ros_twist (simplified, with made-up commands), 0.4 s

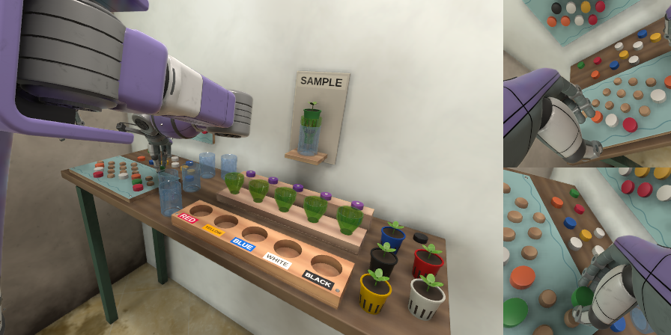R 527 89 859, 1 0 -100, 92 39 1, 24, tips 15 26 124, 24 65 125, 6 66 125, -10 41 58. L 414 331 967, 0 0 -100, -100 1 0, 33, tips 15 -23 124, 24 -70 125, 6 -71 126, -10 -41 65. Base. Camera -156 -465 1189, 89 29 -36, 32 -95 4

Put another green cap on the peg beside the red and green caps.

right_twist: {linear: {x: -0.117, y: -0.005, z: -0.017}, angular: {x: 0.00, y: 0.00, z: -0.30}}
right_gripper: {position: 0.009}
right_thumb: {thumb_x: 0.000, thumb_y: 0.000, thumb_z: 0.000}
right_index: {index_x: 0.000, index_y: 0.000, index_z: 0.000}
right_middle: {middle_x: 0.000, middle_y: 0.000, middle_z: 0.000}
right_ring: {ring_x: 0.000, ring_y: 0.002, ring_z: -0.004}
left_twist: {linear: {x: 0.000, y: 0.000, z: 0.000}, angular: {x: 0.00, y: 0.00, z: 0.00}}
left_gripper: {position: 0.033}
left_thumb: {thumb_x: 0.000, thumb_y: 0.000, thumb_z: 0.000}
left_index: {index_x: 0.000, index_y: 0.000, index_z: 0.000}
left_middle: {middle_x: 0.000, middle_y: 0.000, middle_z: 0.000}
left_ring: {ring_x: 0.000, ring_y: 0.000, ring_z: 0.000}
cmd_vel: {linear: {x: 0.000, y: 0.000}, angular: {z: 0.000}}
